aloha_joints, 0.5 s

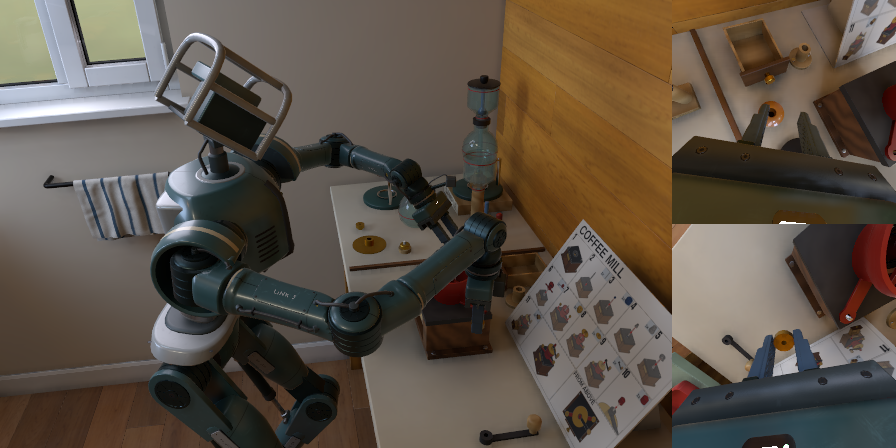R joints 84 18 -73 69 -100 102 -124, 557 -101 146, -1 0 -100, 12 99 0, 26. L joints 53 67 -56 118 -120 60 29, 511 255 113, 59 -24 -77, -37 -93 1, 40. Torso joints 344. Base. Camera 485 -1078 933, -17 85 -50, 98 17 -6
[0.929, 1.162, -0.974, 2.056, -2.091, 1.054, 0.500, 0.37, 1.468, 0.322, -1.270, 1.205, -1.752, 1.786, -2.168, 0.24, 0.344, 0.000, 0.000, 0.000]

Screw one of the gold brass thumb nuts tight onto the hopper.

[0.929, 1.162, -0.974, 2.056, -2.091, 1.054, 0.500, 0.37, 1.563, -0.001, -1.313, 0.804, -1.754, 1.745, -2.595, 0.16, 0.344, 0.000, 0.000, 0.000]
